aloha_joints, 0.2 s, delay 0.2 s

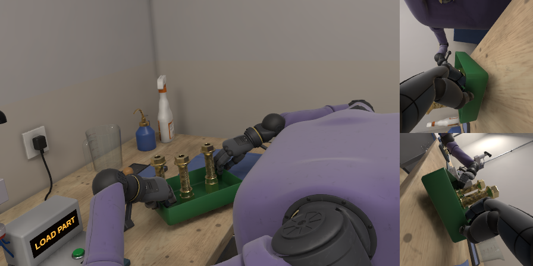R joints -22 81 26 140 72 -26 -19, 437 -269 70, 57 13 -81, 39 83 41, 0, tips 18 36 104, 26 50 107, 7 50 107. L joints 72 21 -57 92 100 -63 -89, 515 -33 65, 40 -54 -74, 69 71 -14, 0, tips 19 -37 104, 26 -50 107, 7 -50 107. Torso joints 273. Camera 39 660 532, 42 -85 -32, -90 -43 -6
[1.255, 0.367, -0.990, 1.614, 1.741, -1.106, -1.549, 0.00, 0.019, -0.037, 0.104, 0.026, -0.050, 0.107, 0.007, -0.050, 0.107, -0.389, 1.407, 0.446, 2.438, 1.259, -0.455, -0.324, 0.00, 0.018, 0.036, 0.104, 0.026, 0.050, 0.107, 0.007, 0.050, 0.107, 0.273]

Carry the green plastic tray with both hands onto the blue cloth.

[1.284, 0.368, -0.976, 1.627, 1.750, -1.122, -1.515, 0.00, 0.020, -0.061, 0.091, 0.026, -0.031, 0.095, 0.007, -0.039, 0.101, -0.374, 1.396, 0.492, 2.448, 1.308, -0.495, -0.336, 0.00, 0.020, 0.060, 0.092, 0.026, 0.030, 0.095, 0.007, 0.039, 0.101, 0.273]
